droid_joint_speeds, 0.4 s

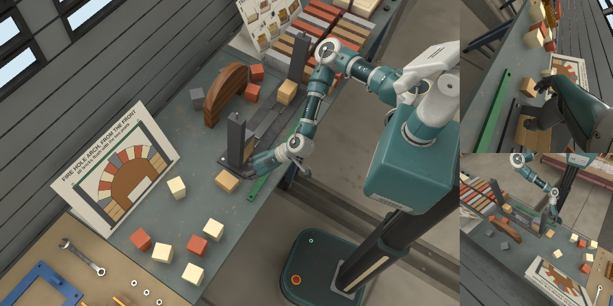R joints 70 34 -119 118 -1 -58 48, 444 -6 103, 48 -24 -85, 44 90 0, 70, tips 15 4 125, 24 90 126, 6 89 126, -10 40 66, -22 40 59. Torso joints 881. Base. Camera 239 658 1369, 22 -46 -86, -90 -43 1

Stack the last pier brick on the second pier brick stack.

[0.20, -0.36, -0.05, -0.65, 0.29, 0.75, -0.27, 0.26, 0.000, 0.000, 0.000, 0.000, 0.000, 0.000, 0.000, 0.000, 0.000, 0.000, 0.000, 0.000, 0.000, 0.000, 0.000, 0.000, 0.000, 0.000, 0.000]
